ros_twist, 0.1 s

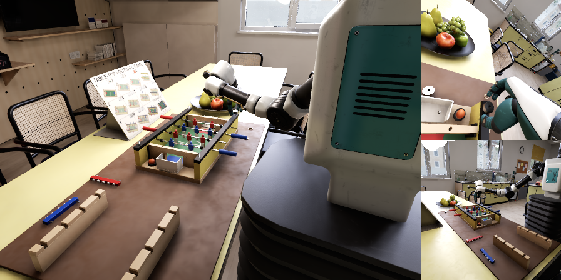R 461 -589 869, -1 -6 -100, -23 -97 6, 42, tips 15 19 124, 24 76 125, 6 76 125, -10 40 64, -22 39 58. Base. Camera 30 463 1286, 42 -79 -45, -88 -47 0

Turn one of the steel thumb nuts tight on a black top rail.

twist: {linear: {x: 0.012, y: -0.020, z: 0.002}, angular: {x: 0.03, y: -0.01, z: 1.86}}
gripper: {position: 0.051}
thumb: {thumb_x: 0.002, thumb_y: -0.014, thumb_z: 0.000}
index: {index_x: 0.000, index_y: 0.011, index_z: 0.000}
middle: {middle_x: 0.000, middle_y: 0.010, middle_z: 0.000}
ring: {ring_x: 0.000, ring_y: 0.000, ring_z: 0.000}
little: {little_x: 0.000, little_y: 0.000, little_z: 0.000}
cmd_vel: {linear: {x: 0.000, y: 0.000}, angular: {z: 0.00}}
